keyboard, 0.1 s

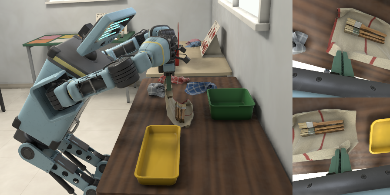R 78 471 1357, -1 100 1, -1 1 -100, 2. L 84 471 1528, 0 100 1, -2 1 -100, 2. Base. Camera 645, -2 35 93, 100 6 0

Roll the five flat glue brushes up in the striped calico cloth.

-
